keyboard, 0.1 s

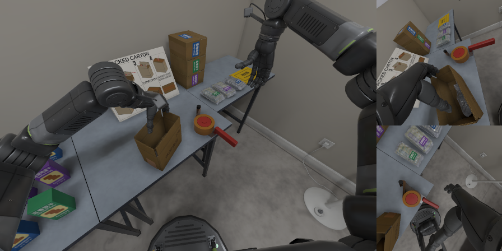R 206 274 472, -54 74 -39, 61 67 43, 96, tips 15 -36 106, 21 130 107, 4 130 108, -12 130 104, -31 125 84. L -105 357 342, 0 100 0, -40 0 -92, 94, tips 15 8 124, 21 -102 125, 4 -101 125, -13 -102 122, -27 -99 105. Base. Head -6 46. Camera 1373, 0 75 66, 100 -1 0

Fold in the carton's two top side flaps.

R> s1 L> s1 x1 B -7 -4 2.3
